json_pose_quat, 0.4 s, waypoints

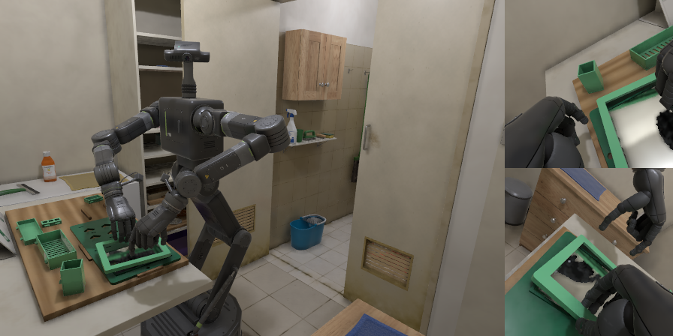R 390 253 915, -1 0 -100, 1 100 0, 12, tips 15 33 124, 19 61 126, 5 60 125, -13 57 122, -28 56 109. L 396 424 952, 0 -21 -98, -100 0 0, 54, tips 15 1 124, 15 -94 125, 6 -44 74, -10 -40 66, -21 -39 60. Base. Camera 745 1244 1426, -65 -71 -26, -74 67 3
{"right": {"position": [0.390, 0.253, 0.915], "rotation": [0.003, -0.003, -1.000, 0.002], "gripper": 0.012, "thumb": [0.015, 0.033, 0.124], "index": [0.019, 0.061, 0.126], "middle": [0.005, 0.060, 0.125], "ring": [-0.013, 0.057, 0.122], "little": [-0.028, 0.056, 0.109]}, "left": {"position": [0.396, 0.424, 0.952], "rotation": [0.075, 0.702, -0.705, 0.076], "gripper": 0.054, "thumb": [0.015, 0.001, 0.124], "index": [0.015, -0.094, 0.125], "middle": [0.006, -0.044, 0.074], "ring": [-0.010, -0.040, 0.066], "little": [-0.021, -0.039, 0.060]}, "base": [0.000, 0.000, 0.000]}

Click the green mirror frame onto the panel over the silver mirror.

{"right": {"position": [0.392, 0.254, 0.906], "rotation": [0.000, 0.053, -0.998, -0.027], "gripper": 0.000, "thumb": [0.013, 0.062, 0.112], "index": [0.020, 0.041, 0.118], "middle": [0.005, 0.053, 0.122], "ring": [-0.012, 0.051, 0.119], "little": [-0.028, 0.057, 0.109]}, "left": {"gripper": 0.055, "ring": [-0.010, -0.040, 0.065]}}
